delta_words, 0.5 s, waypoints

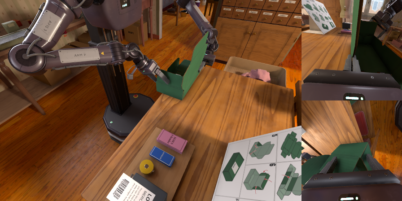R 35 480 604, 65 76 -5, -51 48 71, 92. L 255 507 731, -52 24 -82, -84 -1 53, 3. Base. Camera 1324, -3 72 70, 100 4 0

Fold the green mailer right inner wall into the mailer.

R right 16 down 1 away 11 tipnear 10 ccw 14 tipleft 12 close 1 L left 2 down 1 near 1 tipaway 0 close 3 B500500500
